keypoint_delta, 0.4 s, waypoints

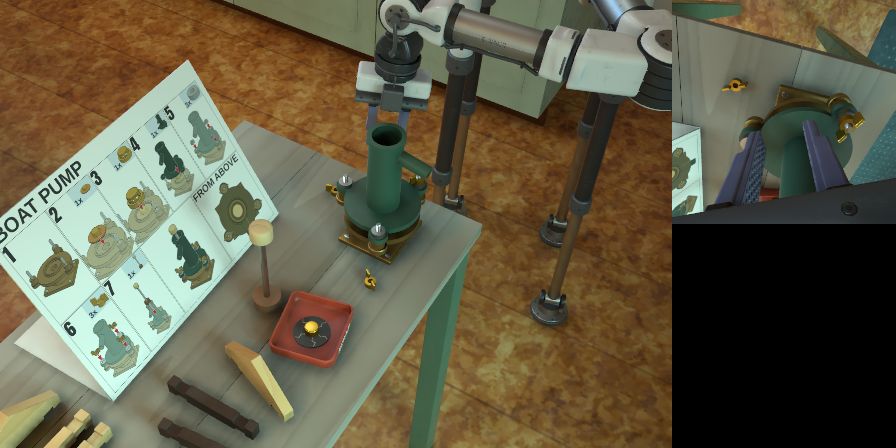R 80 884 998, -10 99 -13, 99 9 -10, 34. Camera 1787, 0 74 68, 100 0 0

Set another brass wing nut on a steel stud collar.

R421535510549505465529497554
